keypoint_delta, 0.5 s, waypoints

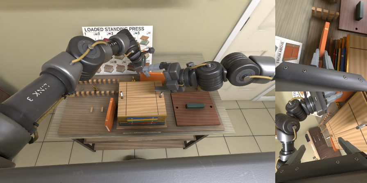R 60 433 342, -80 49 33, 46 87 -18, 110. L 59 606 522, 47 88 -2, -4 0 -100, 14. Base. Camera 722, 0 84 55, 100 0 0

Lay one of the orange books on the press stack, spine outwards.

R489445556512573502561531474 L490459503508495509503498494 B500500500
